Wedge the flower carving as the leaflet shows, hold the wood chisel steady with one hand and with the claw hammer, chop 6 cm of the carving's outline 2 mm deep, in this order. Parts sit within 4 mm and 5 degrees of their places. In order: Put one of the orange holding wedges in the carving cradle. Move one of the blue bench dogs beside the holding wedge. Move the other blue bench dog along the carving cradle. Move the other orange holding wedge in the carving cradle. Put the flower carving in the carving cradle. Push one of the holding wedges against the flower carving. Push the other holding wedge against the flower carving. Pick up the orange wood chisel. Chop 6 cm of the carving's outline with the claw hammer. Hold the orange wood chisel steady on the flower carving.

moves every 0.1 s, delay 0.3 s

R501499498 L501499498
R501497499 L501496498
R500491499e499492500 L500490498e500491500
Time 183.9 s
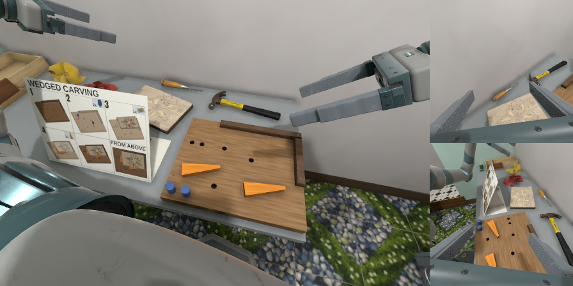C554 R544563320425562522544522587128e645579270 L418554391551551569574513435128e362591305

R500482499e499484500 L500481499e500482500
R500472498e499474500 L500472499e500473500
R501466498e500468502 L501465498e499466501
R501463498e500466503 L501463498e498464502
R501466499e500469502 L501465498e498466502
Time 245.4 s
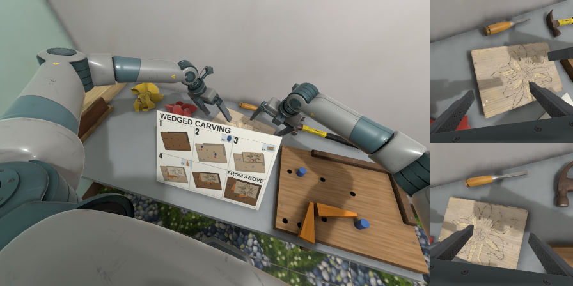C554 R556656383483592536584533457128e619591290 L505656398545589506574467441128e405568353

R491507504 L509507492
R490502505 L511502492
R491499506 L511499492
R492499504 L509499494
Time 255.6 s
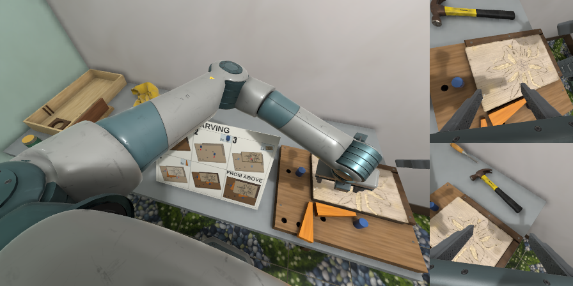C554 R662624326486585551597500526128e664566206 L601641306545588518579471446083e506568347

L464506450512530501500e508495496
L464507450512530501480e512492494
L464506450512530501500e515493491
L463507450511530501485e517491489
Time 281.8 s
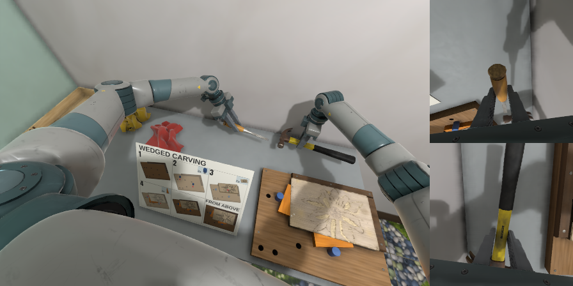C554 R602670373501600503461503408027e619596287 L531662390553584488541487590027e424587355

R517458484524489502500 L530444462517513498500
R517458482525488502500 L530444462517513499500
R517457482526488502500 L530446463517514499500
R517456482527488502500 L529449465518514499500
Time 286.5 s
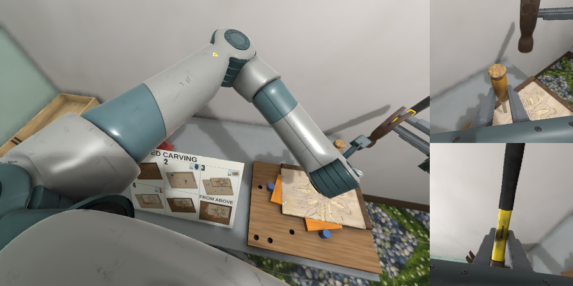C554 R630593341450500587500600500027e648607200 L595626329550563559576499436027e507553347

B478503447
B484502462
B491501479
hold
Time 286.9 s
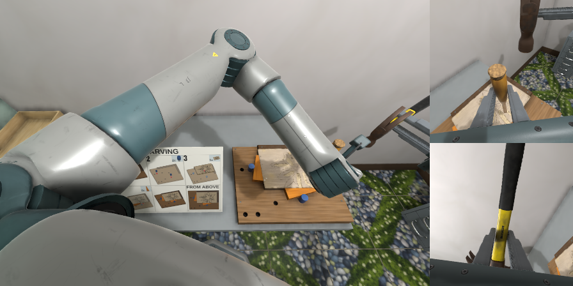C554 R630593343450500587500600500027e649608202 L595626330550563559577500436027e507553349

hold
L499499500
hold
hold
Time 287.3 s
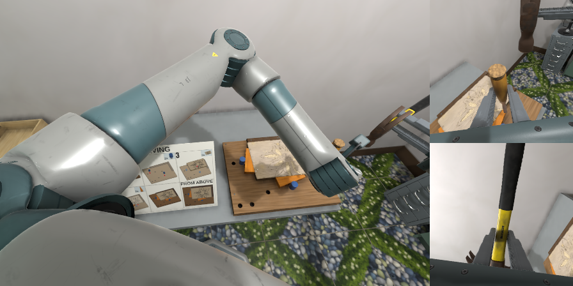C554 R630594343450500587500600500027e649608202 L595626330550563559577499436027e507553348

hold
hold
hold
hold
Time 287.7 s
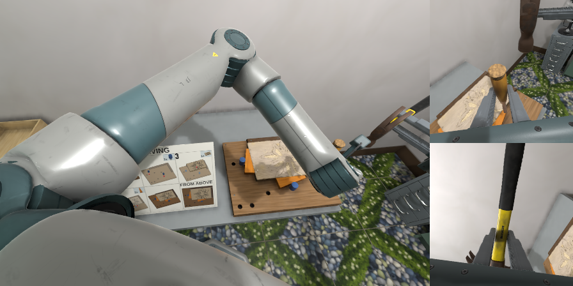C554 R630593342450500587500600500027e649607201 L595626329550563559577499436027e507553348

hold
hold
R498497499 L498498500
R496496504500499501500 L499498504500497500500
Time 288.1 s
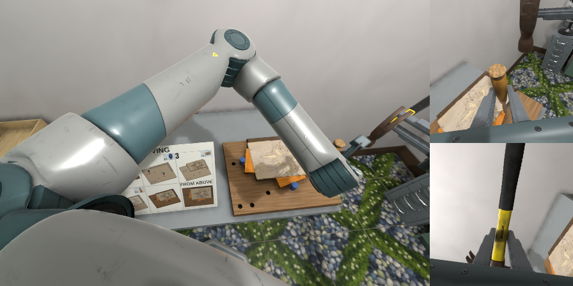C554 R630593342450500587500600500027e649608201 L595626329550563559577499436027e507553347

R492494512500497502500 L500499511500494500500
R486490524501495503500 L501499522500488500500
R481486536501493504500 L503499532499482500500
R476483546501491504500 L504498540499478500500
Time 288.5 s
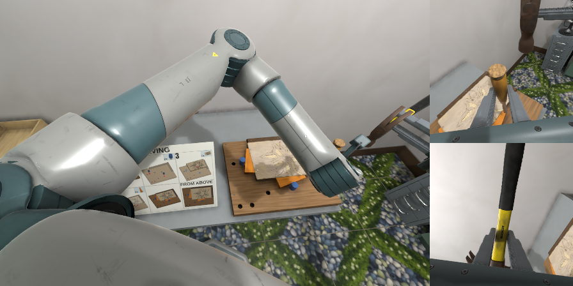C554 R629593344448500586499600499027e649608203 L595626332548564561579500438027e507553348

R474481551501490505500 L504498544499475500500e512506491
R472481553501489505500 L503498545500474500500e514506489
R472480554501489505500 L503498545500474500500e516508487
R471480553501489505500 L503498544500474500500e518509485
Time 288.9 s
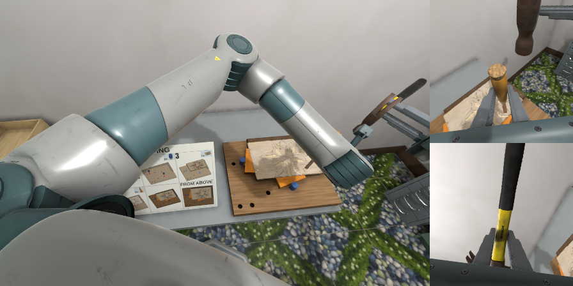C554 R622589358440497580495600500027e647610220 L597626344532565569591499459027e510556345

R473482551501490505500 L503499543499475500500e520510483
R476491543500492504500 L503503537499478499500
R481501533500494504500 L502509530500483499500
R487514520 L500518518501489499500
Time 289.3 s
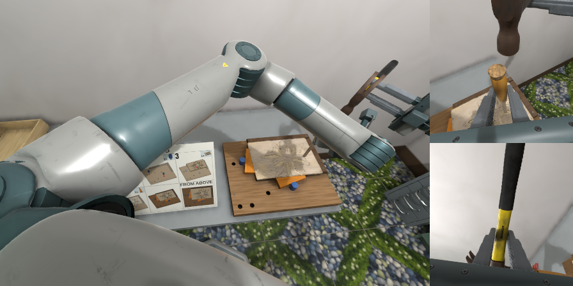C554 R615584373432493573490600500027e643609243 L598626357513565574599500483027e515558341

R493522509 L499523509501494500500
R497521502 L499522503
R498516499 L499517500
R498508499
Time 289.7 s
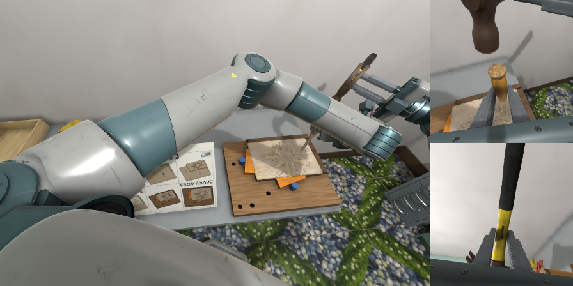C554 R610588382428491569487599500027e637609253 L599632364501566575600499499027e519563337

L498504499
hold
R498498499
hold
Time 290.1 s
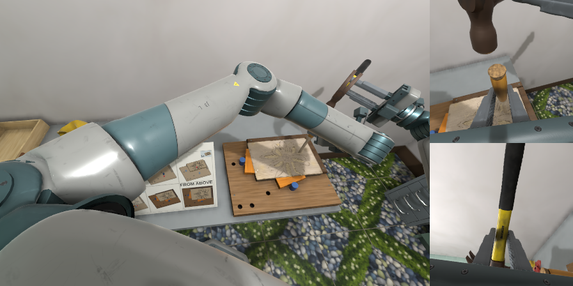C554 R610593382428491569487599500027e636611254 L599636365501566576600500499027e520566336

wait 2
R498493499500499502500 L498501499500500499500
R498489499500499503500 L499504499
R498485499500500504500 L498507499
R497484499500500504500 L498507499
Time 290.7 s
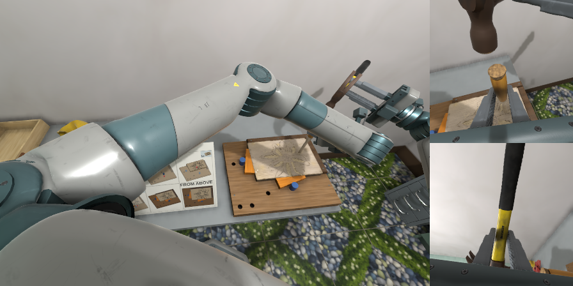C554 R610592382428490568487599500027e636611254 L599637365501566575600499499027e520566336

R498484499500500505500
R498497499500500500500
R498565500500500479500 L499502499
R499620499501500462500 L499502499
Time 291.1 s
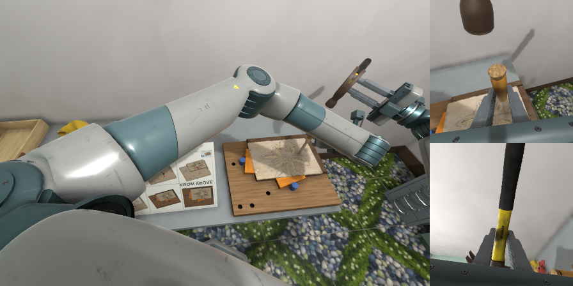C554 R610588382428487568483598500027e636611254 L599639365501565576600499499027e520568336

R500557498500500483500
R500447497499500518500
R498411498500499526466e503494505
R499434501501500515500e501494508
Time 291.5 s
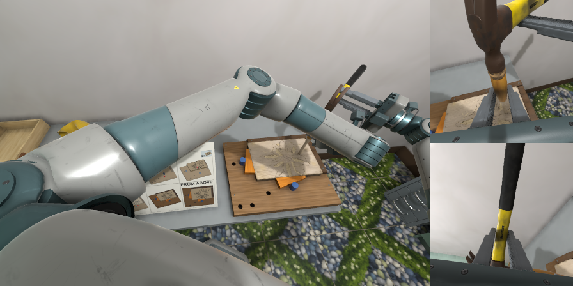C554 R611609383427502569502600499033e635612255 L599639365501565576600499499027e521568336

R498539501501500483500e497501506
R499613500501500462500
R500555499501500482500
R501445497500499517500
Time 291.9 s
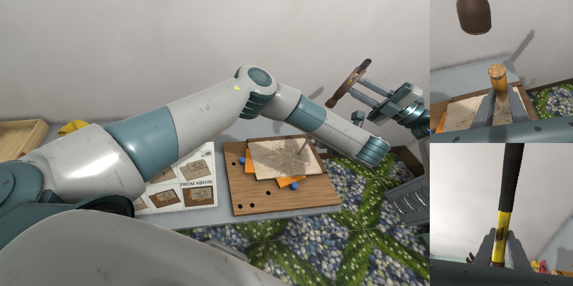C554 R611597383428495569494600500027e636611255 L599639365501565576600499499027e521568335

R499408498501499527500
R500432501502500517500
R498538501502499485500
R499613499502499463500
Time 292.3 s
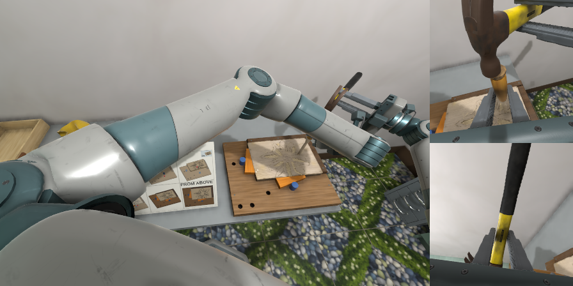C554 R611595383428493569489599499027e636611255 L599639365501565576600500500027e520568335

R500555498501500483500
R500448497500500517500
R497422496500499523500
R498443499501499513500e501494506
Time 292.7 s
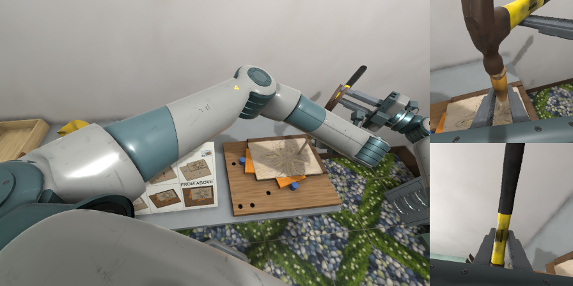C554 R612609384428503569505600500033e635611256 L599639365501565576600499499027e521568336

R497483499500499502500
R498499499
hold
hold
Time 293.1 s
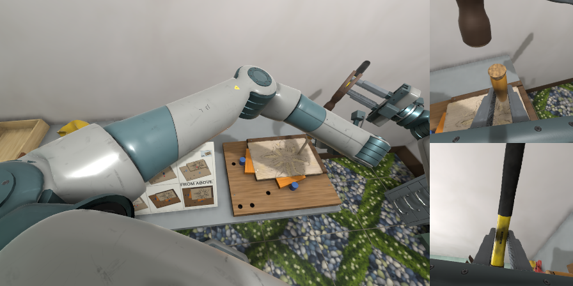C554 R612592383428491569487599500027e636610256 L599639365501565576600499499026e520568335

R498497499
hold
R499491501500500503500
R502479503499500507500 L498501499
R504515505500500495500
R503593504500500470500
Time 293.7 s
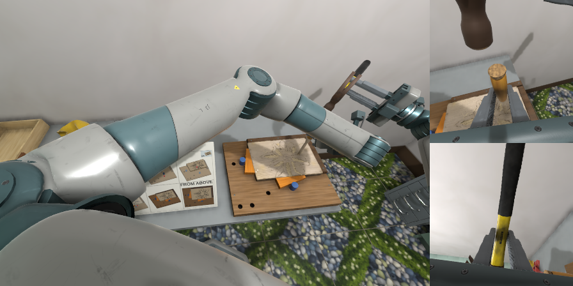C554 R612592383428491568488599500027e636610256 L599639365501565576600499499026e520568335

R502593500500500471500
R500496498499500503500
R499422496499499525500
R500409500500499525500
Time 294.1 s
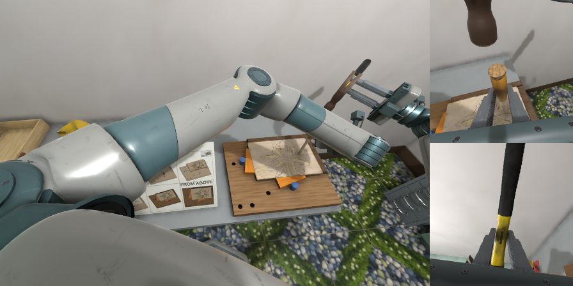C554 R613607385428502569504600501031e635610258 L599639365501565576600499499027e520568336

R500482502501500502500
R500592502501500469500
R500597499501500469500
R501497498500500501500 L499501499
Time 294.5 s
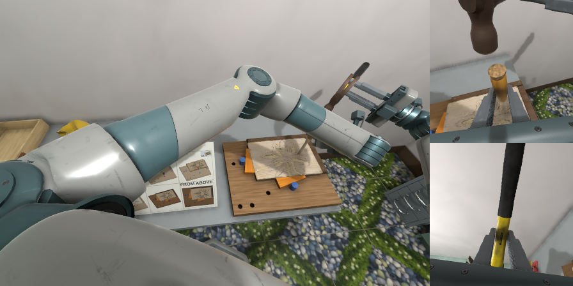C554 R613589385428489569484599499027e636608258 L599639365501565576600499499026e520568335

R499421496498498524500e502493505
R499408500500499525500
R499483501501499502500
R499593501501500469500
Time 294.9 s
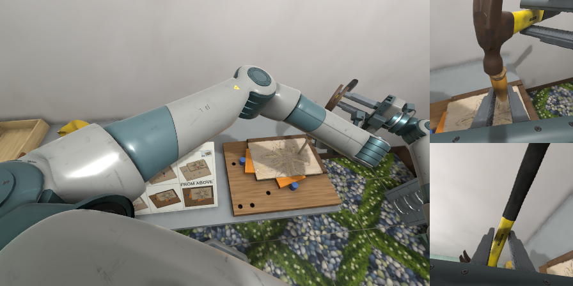C554 R614605385428499569498600499028e635610258 L599639365501565576600499499026e520568335

R500597500501500469500
R500496498500500501500
R499419497499499525500
R499408500501499526500
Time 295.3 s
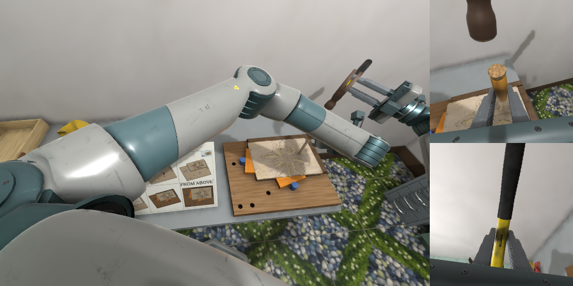C554 R614604386428500569501600501028e634610259 L599639365501565576600499499026e520568336

R500483502501499502500
R499593501501499469500
R500597499501500469500
R500497498500500502500
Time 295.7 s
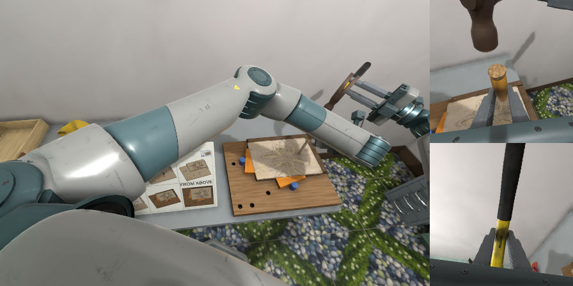C554 R615589386428489569484599499027e635607260 L599639365501565576600499499026e520568335

R498425496500499523500
R498426498502500520500
R497464499501499508500
R497495499
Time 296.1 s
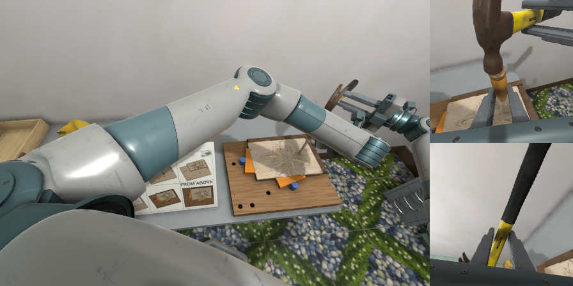C554 R615601387428497569494600499028e635608260 L599639365501565576600499499026e520568335

R498500499
hold
hold
hold
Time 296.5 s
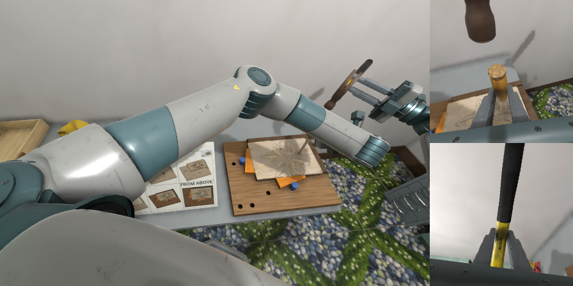C554 R615592386427491568488599500027e635607260 L599639365501565576600499499026e520568335

R499484497499501505500e497502502
R500486495e498503501
R500550496500501484500
R499610496500500465500
R499553498500500484500
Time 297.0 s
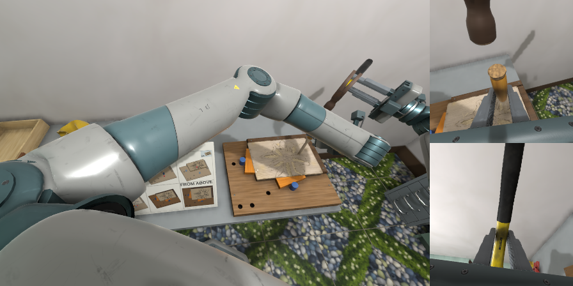C554 R615591386428490569487599500027e635608259 L599639365501565576600499499026e520568335

R499444499499499519500
R498408498500499527500
R500433500501499517500
R499539500501499485500
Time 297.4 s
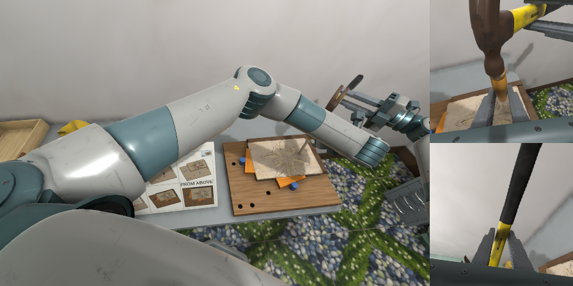C554 R616609386428502569502600499031e634610259 L599639365501565576600499499026e520568336

R500613500501499463500
R499556500500500483500 L499501499
R499446499499500519500
R498406498500499528500
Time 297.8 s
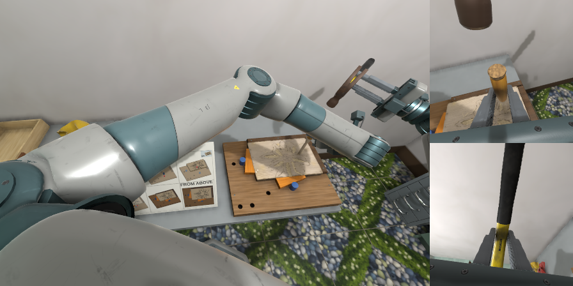C554 R616603386427500569501600501027e635608260 L599639365501565576600499499027e520568336

R500433500502500517500
R500539500500500485500
R500615500500500463500e490508506
R500555499500500483500
